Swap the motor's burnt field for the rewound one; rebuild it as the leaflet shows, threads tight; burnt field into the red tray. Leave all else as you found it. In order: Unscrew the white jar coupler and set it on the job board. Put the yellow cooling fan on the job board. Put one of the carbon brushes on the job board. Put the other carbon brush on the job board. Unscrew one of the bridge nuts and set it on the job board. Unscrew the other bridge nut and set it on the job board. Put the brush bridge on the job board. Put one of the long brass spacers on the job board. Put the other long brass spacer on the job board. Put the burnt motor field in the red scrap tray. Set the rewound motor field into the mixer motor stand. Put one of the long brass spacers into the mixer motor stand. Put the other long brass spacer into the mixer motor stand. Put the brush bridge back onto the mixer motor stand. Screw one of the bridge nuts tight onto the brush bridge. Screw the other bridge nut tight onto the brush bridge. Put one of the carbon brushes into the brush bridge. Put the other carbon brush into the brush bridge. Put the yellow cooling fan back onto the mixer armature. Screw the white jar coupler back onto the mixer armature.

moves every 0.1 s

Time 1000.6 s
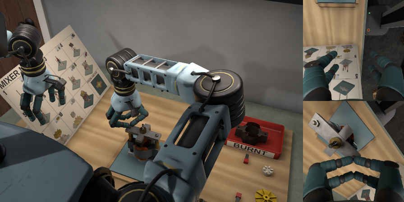C539 R481659416500600499405500469001t519491609i519508608m481507608r481494608e532591360 L422642416501600500460501408074t518545631i519455631m481455631r481545631e347591401

R503501499
hold
R501501498500501500500
hold
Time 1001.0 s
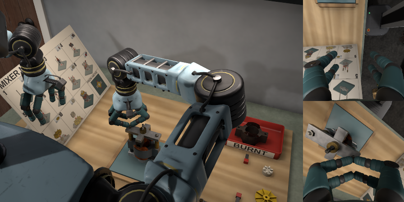C539 R481659416500600500401500484001t519491609i519508608m481507608r481494608e532590360 L422642416501600500460501408074t518545631i519455631m481455631r481545631e347591401

Rm500499499r500501499
R500501498t500501500i500499500
R500501498500495500500t500499500i500501500m500501500r500499500
R497501497500476500500t500496500i500504500m500503500r500497500
R493501495501454501500m500504500r500496500
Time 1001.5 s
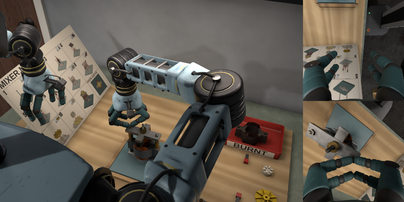C539 R481659416501600499403500477003t519490608i519509608m481508608r481493608e532591360 L422642416501600500460501408074t518545631i519455631m481455631r481545631e347591401

R491500493501437501500
R492500492501430501500
R493499490500428500500t500499500
R495499489500428500500
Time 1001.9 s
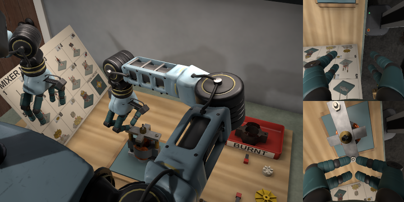C539 R478660413500600500446500416009t519487609i519512608m481511608r481490608e532592360 L422642416501600500460501408074t518545631i519455631m481455631r481545631e347591401

R497499488500428500500m500501500r500499500
R500500487500428500500r500498500e506500496
R503500487500428500500i500501501m500502501r500498501
R504500488500431500500
